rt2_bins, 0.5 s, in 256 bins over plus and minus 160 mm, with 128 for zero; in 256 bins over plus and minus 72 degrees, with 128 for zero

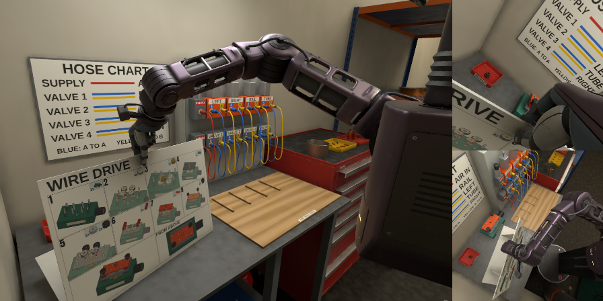R 595 22 285, 0 0 -100, 94 -35 0, 0, tips 12 29 105, 19 39 104, 5 42 104, -9 36 47, -18 35 43. Base. Camera 150 432 497, 45 -84 -30, -88 -48 4

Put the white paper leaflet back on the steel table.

0 160 116 118 128 128 128 255 128 125 129 129 130 128 128 128 128 128 128 129 128 128 128 128 128 128
